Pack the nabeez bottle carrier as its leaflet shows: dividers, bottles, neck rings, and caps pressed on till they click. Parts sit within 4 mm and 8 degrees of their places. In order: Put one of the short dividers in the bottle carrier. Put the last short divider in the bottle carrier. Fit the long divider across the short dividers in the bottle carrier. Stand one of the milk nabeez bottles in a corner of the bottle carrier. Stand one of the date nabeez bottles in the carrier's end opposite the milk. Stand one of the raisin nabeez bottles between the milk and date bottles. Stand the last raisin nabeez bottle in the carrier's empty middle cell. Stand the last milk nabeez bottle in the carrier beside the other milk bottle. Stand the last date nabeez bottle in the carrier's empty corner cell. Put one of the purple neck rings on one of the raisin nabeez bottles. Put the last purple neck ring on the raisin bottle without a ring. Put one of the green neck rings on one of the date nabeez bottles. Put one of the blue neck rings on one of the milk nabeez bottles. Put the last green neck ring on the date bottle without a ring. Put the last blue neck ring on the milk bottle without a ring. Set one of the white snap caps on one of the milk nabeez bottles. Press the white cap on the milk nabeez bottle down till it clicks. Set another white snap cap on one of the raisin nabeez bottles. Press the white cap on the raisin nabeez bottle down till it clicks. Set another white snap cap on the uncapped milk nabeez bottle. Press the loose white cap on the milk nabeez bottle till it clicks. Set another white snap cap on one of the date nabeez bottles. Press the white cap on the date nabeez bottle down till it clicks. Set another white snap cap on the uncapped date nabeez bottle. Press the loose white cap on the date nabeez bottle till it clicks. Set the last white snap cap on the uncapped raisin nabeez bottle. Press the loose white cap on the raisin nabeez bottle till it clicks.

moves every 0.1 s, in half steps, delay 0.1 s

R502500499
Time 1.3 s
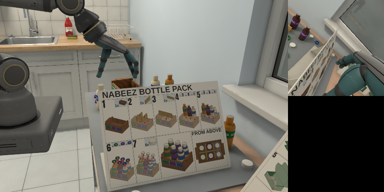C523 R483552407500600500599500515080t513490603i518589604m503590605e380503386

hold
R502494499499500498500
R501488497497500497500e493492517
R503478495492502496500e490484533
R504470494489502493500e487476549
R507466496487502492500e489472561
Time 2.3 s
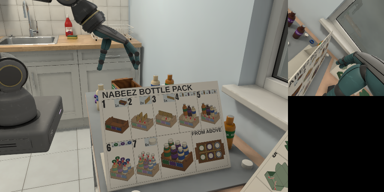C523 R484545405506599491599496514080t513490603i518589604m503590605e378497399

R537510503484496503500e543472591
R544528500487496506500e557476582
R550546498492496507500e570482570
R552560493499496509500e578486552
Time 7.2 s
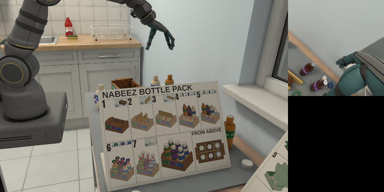C523 R518549494501600500597499523080t513490603i518589604m503590605e428497438

B510514517
hold
hold
hold
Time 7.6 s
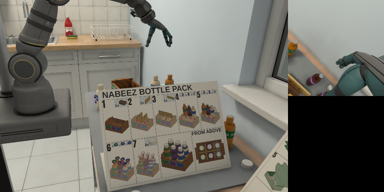C523 R518549506501600500596499528080t513490603i518589604m503590605e431497448

hold
hold
hold
hold
R502504499
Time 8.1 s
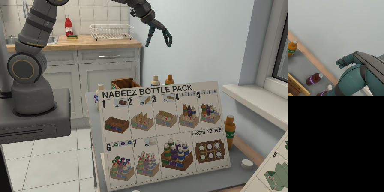C523 R517549506501600500596499528080t513490603i518589604m503590605e431497448

R502514499e500516500
R501532497e500534500
R499552498e500550500
R499566498e500558500
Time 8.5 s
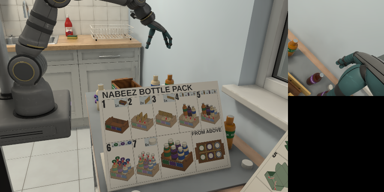C523 R518552506501600500596499528080t513490603i518589604m503590605e431499448

R500568500e500560500
R502566499e500560500
R502560499e500558500
R501558497e500556500
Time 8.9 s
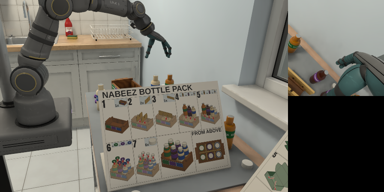C523 R517562506501600500596499528080t513490603i518589604m503590605e431508448

R499554498e500556500
R499550498e500556500
R500538500e500552500
hold
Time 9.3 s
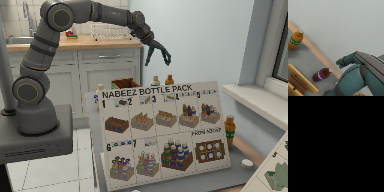C523 R517571506501600500596499528080t513490603i518589604m503590605e431517448

R502508499
hold
R501500497
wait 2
R499510498t500501500i500499500m500499500
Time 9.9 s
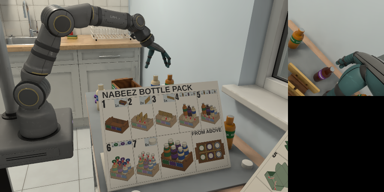C523 R517573506501600500596499528080t513490603i518589604m503590605e431521448

R500526500t500506501i500494501m500493500
R500564500t500511501i500488501m500488500
R500604500t500515501i500486501m500488500
R500636500t500513500i500488500m500488500
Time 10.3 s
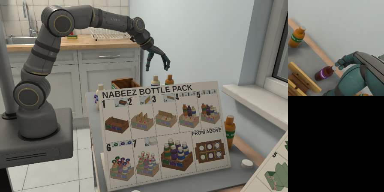C523 R517578506501600500596499527071t513497604i518580605m503581605e431521448

R500652500t500511500i500489500m500488500
R498654501t500512500i500489500m500488500
R498646501t500513500i500489500m500488500
R497618499t500502500i500498500m500497500
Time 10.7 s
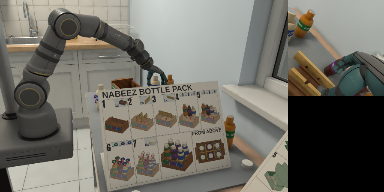C523 R517601506501600500596500527043t513511605i518566606m503567605e435524451

R497586499t500509499i500495499m500498499
R499550498t500500499i500497500m500498500
Rt500503500i500495500m500495500
Rt500502500
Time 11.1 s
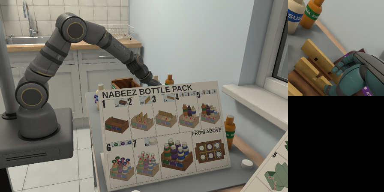C523 R517615506500600500596500528031t513518604i518561605m504563605e439527455

Rt500505500i500496500m500499500
Rt501517496i500489497m500495498
Rt500501500i500499500m500499500
R500506500501500502500t501506499i500494499m500496500
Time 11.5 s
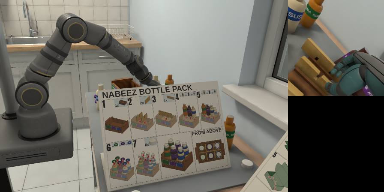C523 R517615506501600500596499528017t513526603i518553604m504558604e440527455

R500520500t499497502i500499501
R500532500t500500501m500496500
R500538500501498502500t499501501i500497501m500496500
R500532500t500503500i500497500m500496500
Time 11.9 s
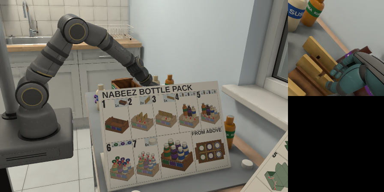C523 R517618506500600500596500528015t513525604i518552605m504555605e441528456

Rt500504500i500496500m500496500
Rt500504500i500495500m500496500
Rt500504500i500495500m500496500
Rt500502500m500496500
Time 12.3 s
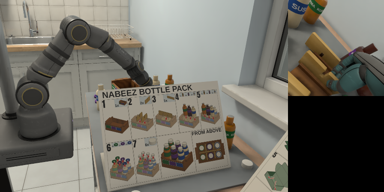C523 R517622506499600500596501528007t513529604i518548606m504551605e442529457

Rt500499500i500500499m500496500
Rm500495500
Rm500495500
Rt500505499i500498500m500499500
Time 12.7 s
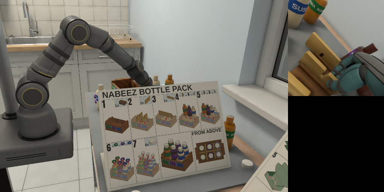C523 R517622507499600500596501528006t513528605i518547605m504546605e442529457

Rt502518494i499490497m500497498
Rt503523491i499487495m500496497
Ri499487494m500494496
Rt503519492m501493496
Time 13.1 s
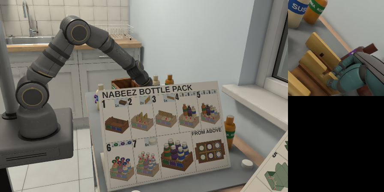C523 R517622507499600500596501528003t513531604i518546605m503547605e442529457

hold
hold
Rt502519492
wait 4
R500474500
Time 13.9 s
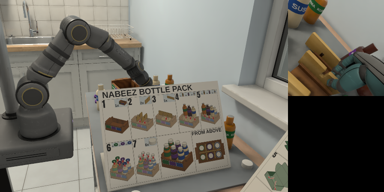C523 R517622507499600500596501528002t513531604i518546605m504546605e442529457

R497448503500496500500
R489416518497480499500
R478402535497460499500
R470406548497446499500
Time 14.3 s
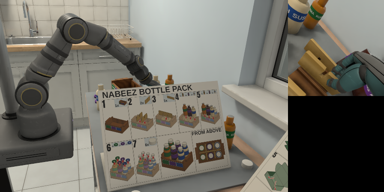C523 R516614508500600500594501533002t513531604i518546605m504546605e440528455

R465420554497438499500
R463438561497432499500
R459452566497426499500
R456464570497420499500e545528464
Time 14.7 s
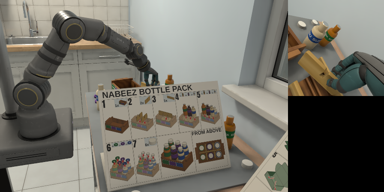C523 R511602517501600498579501562002t513531604i518546605m504546605e440526448

R454472572499418498500
R456480571499418496500
R456486571501418496500
R454492572501418496500
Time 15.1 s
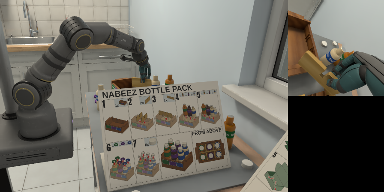C523 R504597528503600497545501589002t513531604i518546605m504546605e447530444

R454494572501418496500
R454496572501418496500
R454498572501418496500
R454502570501418497500
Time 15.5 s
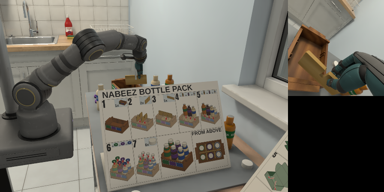C523 R497596540506600499502501600002t513531604i518546605m504546605e456540446

R455508568501422497500
R464520556501436497500
R475530540501454497500
R486526521
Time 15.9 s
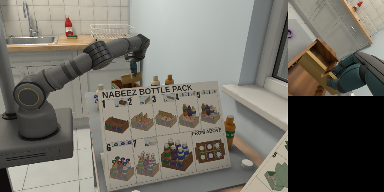C523 R490598550508600502463501593002t513531604i518546605m504546605e461551456

R492516509500488500500
hold
hold
hold
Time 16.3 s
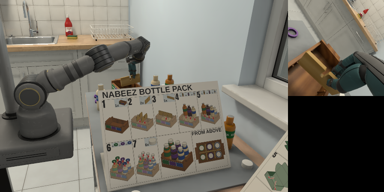C523 R489601552508600503456501590002t513531604i518546605m504546605e461555460

R501498497
R501504497501500502500
R502514499501500504500
R502524499502500506500
R502528499
R499524498
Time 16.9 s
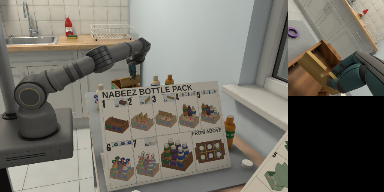C523 R489603552506600503456500590002t513531604i518546605m504546605e462556461

R497518497
R497512497499500503500
R497510497
R501512497496500508500
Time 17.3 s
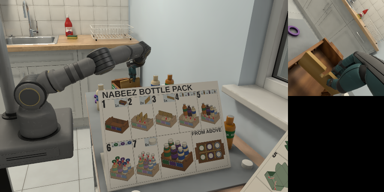C523 R489606552505600504456499590002t513531604i518546605m504546605e462557460

R504516499495500510500
R506524500494500513500
R507534502495500510500
R504542501496500508500
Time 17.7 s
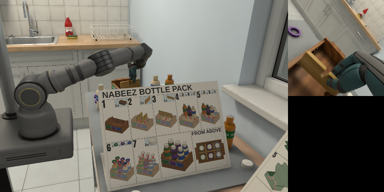C523 R489609552500600501456499590002t513531604i518546605m504546605e463560462

R503548501
R502542499
hold
R501512497
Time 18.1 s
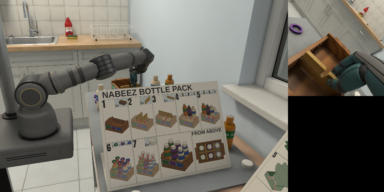C523 R490616553497600500456499590002t513531604i518546605m504546605e463564465

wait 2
Rt502514495i499490496m500495498
Rt501505499i500497499m500498499
Rt500499500i500501500m500501500
Rt500499500i500501500m500501500
Rt500498500i500502500m500502500
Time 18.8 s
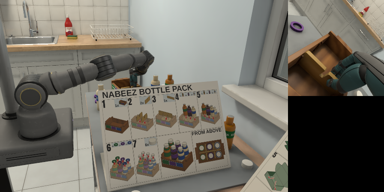C523 R490617552497600500456499590005t513529605i519547605m504547605e463565465

Rt500498500i500502500m500503500
Rt500495500i500507500m500506500
Rt500492500i499510500m500510500
Rm499508500
hold
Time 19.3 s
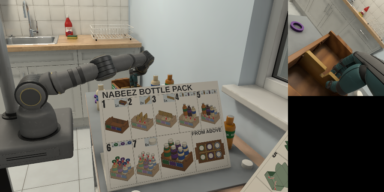C523 R490618552497600499456499590016t513525605i519553605m504553605e463565465

hold
hold
R499494498
R501474496500502500500
R503450489500510500500
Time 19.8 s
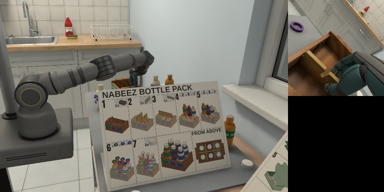C523 R490618552497600499456499590025t513520605i518558605m503558605e463565465

R511432469500530500500e502446442
R516430448500552500500
R522446432500566500500
R520466428499570498500
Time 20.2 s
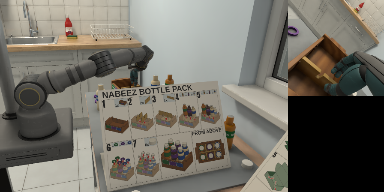C523 R490611550497600500463499593025t513520605i518558605m503558605e463558458

R520484428499570498500
R522494427499570498500
R523498425500574500500
R524502420500578500500
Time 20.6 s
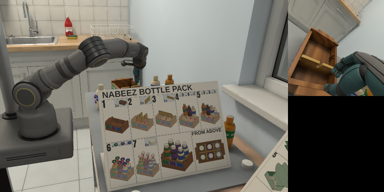C523 R494605538498600500505500600025t513520605i518558605m503558605e459544445

R526506420500580500500
R525510418499580498500
R524512420499578498500
R525514422499578498500
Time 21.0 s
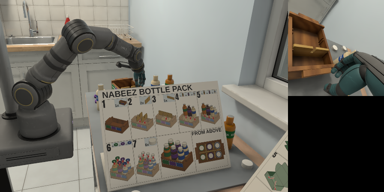C523 R498606526499600501545500589025t513520605i518558605m503558605e447531441

R524514427499574498500
R523516431500570500500
R523520429498572501500
R523524429498572501500
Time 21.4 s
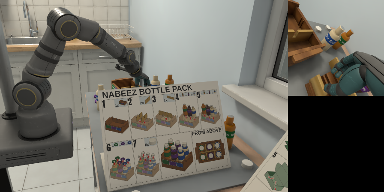C523 R501609514500600501577500564025t513520605i518558605m503558605e435523447

R522528438497564499500
R518530452499548498500
R511526471499530498500
hold
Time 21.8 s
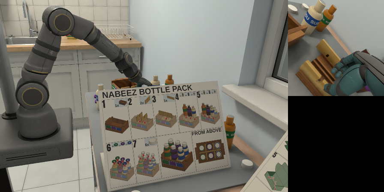C523 R504613505500600500594500534025t513520605i518558605m503558605e430521453

hold
hold
R501500497
hold
